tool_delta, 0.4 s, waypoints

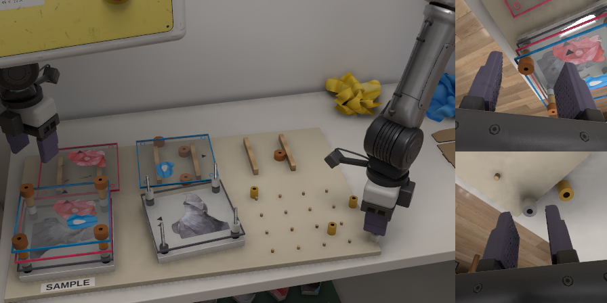R 268 768 823, 0 100 0, 43 0 90, 31. L -348 663 901, 1 100 0, 90 -1 -43, 56. Base. Camera 1628, 0 60 80, 100 0 0

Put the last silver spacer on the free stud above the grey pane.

R500498528500500500469 L500500500
